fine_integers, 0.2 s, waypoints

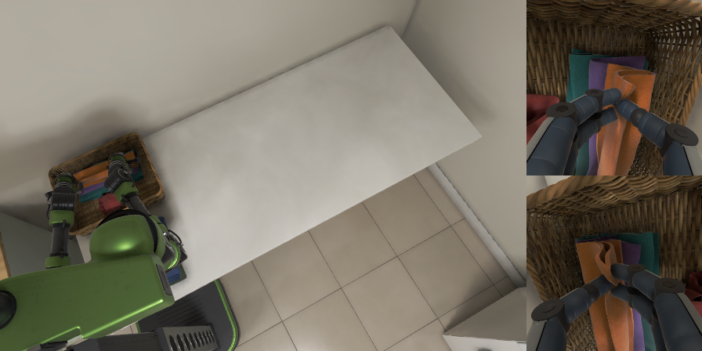R 630 -127 113, 37 -2 -93, -93 5 -37, 0, tips 0 -10 144, 12 4 146, -12 3 145. L 633 88 111, 37 1 -93, 93 2 37, 0, tips 0 11 144, 12 -1 145, -12 -2 146. Base. Camera -186 -446 1560, 34 -12 -93, -41 -91 -3
63038,-12712,11273,-19636,20653,-4007,0,0,-1010,14375,1151,390,14570,-1152,253,14538,63294,8808,11069,19951,20320,3906,0,0,1095,14373,1151,-143,14525,-1152,-174,14557,0,0,0

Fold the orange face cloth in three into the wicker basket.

62754,-12736,9837,-19645,20650,-4006,0,0,1802,12648,1151,-1830,13267,-1152,-1933,13241,62963,8799,9443,19950,20319,3896,25,0,-1657,12728,1152,2010,13199,-1152,2079,13219,7,11,2
